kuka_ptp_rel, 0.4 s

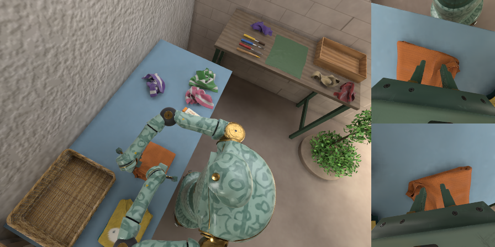R joints 101 5 -109 75 -120 105 46, 516 -48 85, -4 -26 -96, -17 -95 26, 36. L joints 94 19 -100 116 102 -79 111, 361 -22 89, -5 -26 -97, 17 95 -26, 38. Torso joints 275. Base. Camera 303 151 1148, 1 -44 -90, -96 -26 12

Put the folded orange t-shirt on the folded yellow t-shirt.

R: PTP_REL {A1 -0.77, A2 17.04, A3 2.39, A4 16.56, A5 -1.43, A6 -7.02, A7 3.91}
R: GRIP(38.5)
L: PTP_REL {A1 2.87, A2 -16.78, A3 -2.20, A4 -11.93, A5 5.61, A6 -4.72, A7 6.38}
SET_base({forward 0.0, left 0.0, turn_left 0.02})
